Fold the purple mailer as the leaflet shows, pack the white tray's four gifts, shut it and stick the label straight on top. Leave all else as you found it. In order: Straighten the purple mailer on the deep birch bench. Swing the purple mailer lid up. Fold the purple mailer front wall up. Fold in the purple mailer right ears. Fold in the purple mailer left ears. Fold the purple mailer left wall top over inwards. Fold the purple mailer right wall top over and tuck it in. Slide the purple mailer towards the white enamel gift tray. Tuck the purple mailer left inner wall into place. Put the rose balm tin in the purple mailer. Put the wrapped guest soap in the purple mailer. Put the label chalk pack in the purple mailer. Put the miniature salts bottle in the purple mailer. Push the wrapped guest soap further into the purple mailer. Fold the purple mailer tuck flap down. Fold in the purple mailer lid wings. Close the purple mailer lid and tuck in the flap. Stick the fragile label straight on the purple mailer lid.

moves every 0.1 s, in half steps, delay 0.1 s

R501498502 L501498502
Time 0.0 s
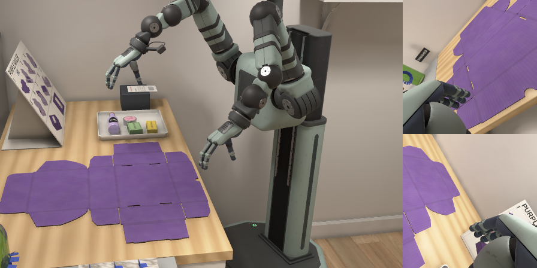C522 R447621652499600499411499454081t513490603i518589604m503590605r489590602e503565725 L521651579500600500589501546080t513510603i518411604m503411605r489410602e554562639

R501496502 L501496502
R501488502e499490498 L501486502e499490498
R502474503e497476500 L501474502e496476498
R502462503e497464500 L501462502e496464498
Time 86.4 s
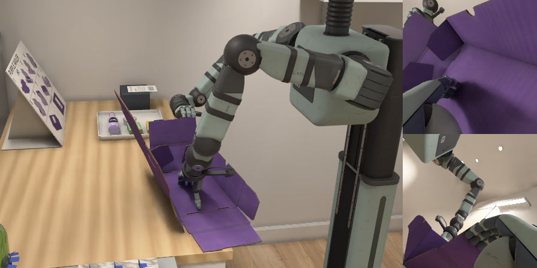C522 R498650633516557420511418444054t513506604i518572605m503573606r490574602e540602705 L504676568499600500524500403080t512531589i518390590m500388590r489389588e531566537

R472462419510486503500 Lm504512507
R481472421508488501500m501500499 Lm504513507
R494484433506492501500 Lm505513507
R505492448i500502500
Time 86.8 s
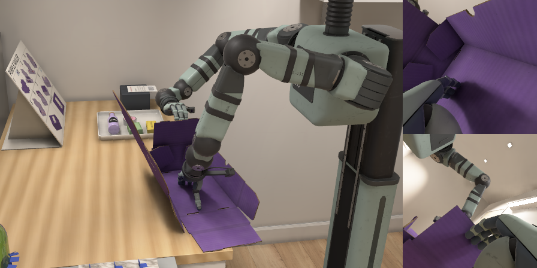C522 R494645620521561424516421441054t513506604i518572605m503573605r490574602e530598698 L504676568499600500524500403080t512531589i518390590m500388590r489389588e531565537

R507496468 Lm506513508
Lm506513508
Lm507513508
R502498499
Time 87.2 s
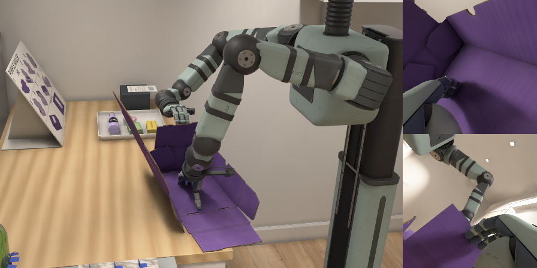C522 R495645616521561424517421441055t513506604i518573605m504573605r490574602e529597697 L504676568499600500524500403080t512531589i518390590m501388590r489389587e531565537

Lm507514508
Lm508514508
hold
Ri500502500 Lm509514508
Lm509515508
R503500498
hold
hold
hold
Lm509516509
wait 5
Ri501500500
Lm509517508
hold
Ri500500501
hold
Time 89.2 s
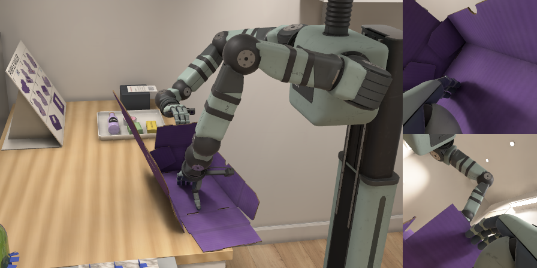C522 R495645616521561424517421441055t513506604i518574606m504573605r490574602e529597698 L503676568498600500525500403080t512531589i518390590m503389590r489389587e531565537

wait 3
Ri500500499
hold
Lm508517509
hold
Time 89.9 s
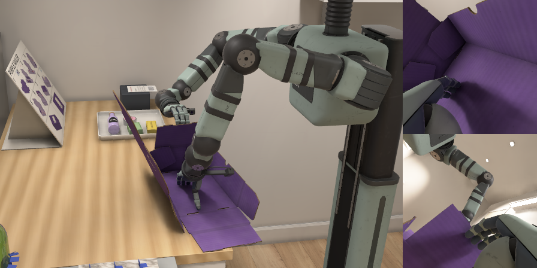C522 R495645616521561424517421441055t513506604i518573605m504573605r490574602e529597698 L503676568498600500525500403080t512531589i518390590m503389590r489389587e531565537

R501498502
R493496525507500503500i499500500
R485494552513500505500
R483494566518500505500 Lm508518508
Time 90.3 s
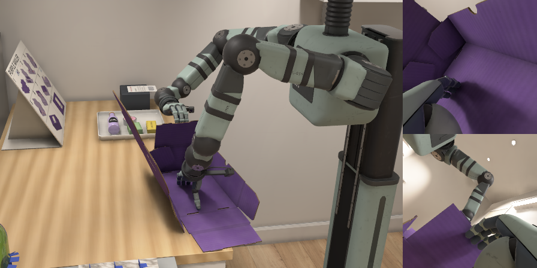C522 R494645621520565427518424437055t513506604i517573605m504573605r490574602e530594699 L503676568498600500525500403080t512531589i518390590m503389591r489389587e531565537

R483492566521500505500
R483486563525500507500e509452513
R483482563529500509500i501500500e508444511
R485480562533498509500e503438508
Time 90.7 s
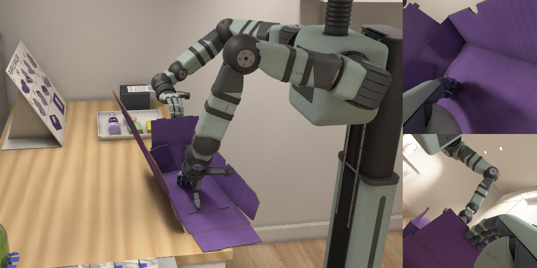C522 R490643636516577439521437425055t513506604i517573605m504573605r490573602e533584703 L503676568498600500525500403080t512531589i518390590m503389591r489389587e531565537

R484482558533498509500e499442498
R491486536522500507500e499458496
hold
hold
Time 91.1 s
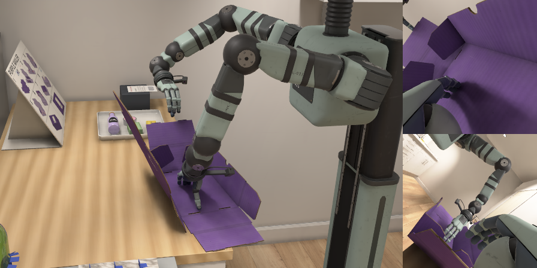C522 R487640644513587452523450417055t513506604i518573605m504573605r490573602e533575703 L504676568498600500525500403080t512531589i518390590m505390591r489389587e531565537

hold
R502488464516496506500t500499500i500501500m500501500r500501500 L513500494t500499502i500501502m502510507r500501502
R503476432534492510500t500495500i500505500m500505500r500505500 L514480492t500495505i500505505m499507506r500505505
R507468417542490514500t500492500i500508500m500508500r500508500 L511464488t500492507i500508507m497508506r500508507
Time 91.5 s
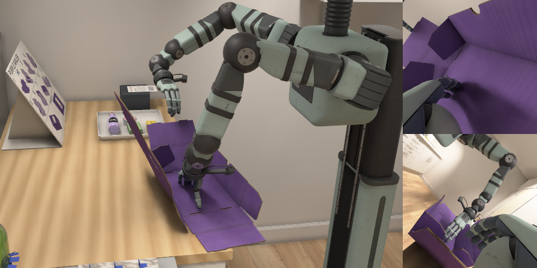C522 R487638636510593466529464411060t513503604i518576605m504576605r490576602e531569699 L505673567501600497523497403080t512529592i518393593m506396596r489392591e531563538

R510472417542492514500t500489500i500510500m500510500r500510500 L509456479t500489508i500511508m497507505r500511508
R513478415539494514500t500489499m500511500r500510500 L517466458497498500500i500511507m498508506r500511507
R515486411536494513500t500489498i500510498m500511499r500511499e464452428 L524482437497496500500t500494504i500512507m500510506r500511507
R523502408529496509500t500489496i500511496m500511497r500511497 L526490426499494498500t500495503i500506504m500505503r500505503
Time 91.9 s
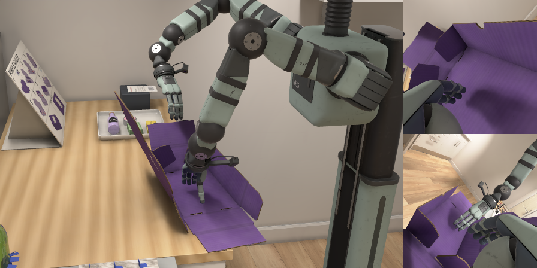C522 R489634621503600491535490407081t513491604i518586605m504588605r489588602e525555687 L508667559501600495525494403080t512519599i518405601m503404602r489404599e534555535

R529514409516498506500t499489495i500513494m500511495r500510495 L525492424500494500500t500495503i500506503m500505503r500505503
R533522411510498503500t500489494i500512493m500511494r500510494 L526492426500494500500t500494503i500504502m500503502r500504502
R534524413508500504500t500490493i500511492m500510493r500508495 L527492424t500497501m500501500
R533528415508500504500t500493495i500507495r500508495 L527490424500496500500t500489502i500509503m500506501
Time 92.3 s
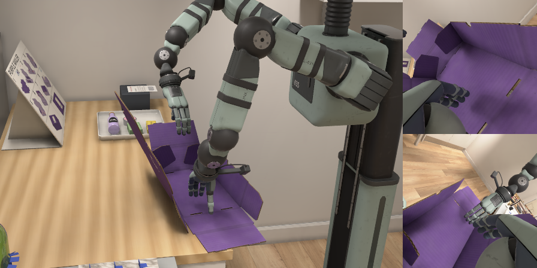C522 R494638602499600501536501407081t512478597i518601597m504601598r489600596e518553673 L513666543502600494528494404080t512513602i518410604m504409605r490409602e537553525

R531530419507500503500 L527492424500494500500t500498501i500501500m500501500
R526544436504500502500t500499499 L526492426500494500500t500493502i500503501m500502501
R519560455e474540452 L525492424499494498500t500503500i500496498m500498500
R511570478501500502500e476550466 L524490427499494498500i500497499m500499500
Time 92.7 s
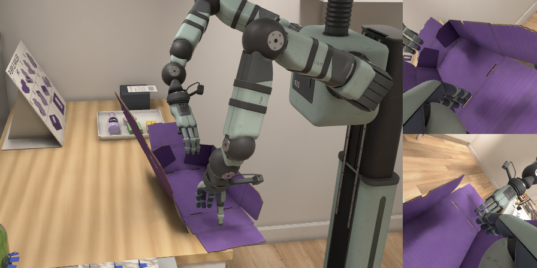C522 R499648588498600505536506407081t513475594i518604595m503604595r489605593e512557660 L518664527502600494532494406080t512507604i518414605m504411605r490410602e540552516

R504574492e479552478 L521490429498494501500
R503576500 L503494434
R502576503 L481498445500498500500
R501568504 L458500458
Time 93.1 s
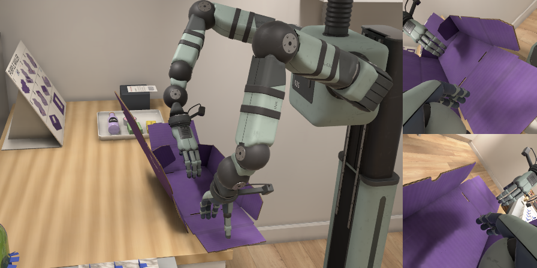C522 R500664587498600506536506407081t513475594i518604595m503604595r489605593e508568656 L519663513502600494535494407080t512511603i518410604m504410605r490410602e544553507

R501558504 L445502470
R499544506 L441502478
R499532508 L442500480
R500524507 L443500479
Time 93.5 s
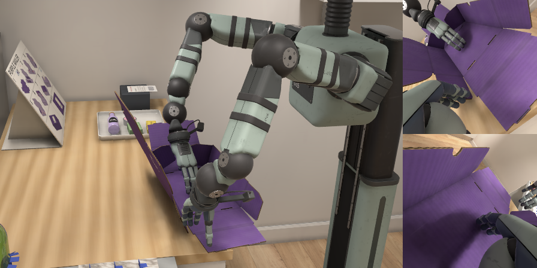C522 R499674588497600505536506407081t513475594i518604595m504605595r489605593e507575654 L506663507503600494535494407080t512511603i518410604m504410605r490410602e543559504

R501526509m499500501 L446502479
R501526509m499499503 L465502485
Rm499498504
Ri499498501m499497505
